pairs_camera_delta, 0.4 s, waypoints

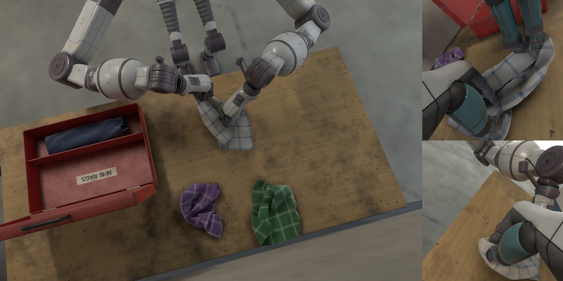R -42 -180 1243, 3 29 96, 97 -22 3, 0, tips 20 52 153, 29 65 155, 5 61 155. L 90 -103 1279, 6 28 96, 68 -72 17, 28, tips 22 -34 153, 30 -82 155, 6 -82 154. Base. Camera 2020, -4 -29 -96

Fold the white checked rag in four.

R: position x=+0 y=+0 z=+0 rotation rx=-0.1 ry=-0.6 rz=-0.2 thumb thumb_x=+6 thumb_y=+34 thumb_z=-15 index index_x=-1 index_y=-23 index_z=-11 middle middle_x=+2 middle_y=-11 middle_z=-6 | L: position x=+1 y=+1 z=+3 rotation rx=+0.5 ry=-0.1 rz=-0.5 grip=+1 thumb thumb_x=-1 thumb_y=+0 thumb_z=+0 index index_x=+0 index_y=+0 index_z=+0 middle middle_x=+0 middle_y=+0 middle_z=+0 | base forward=+0 left=+0 turn_left=+0.0
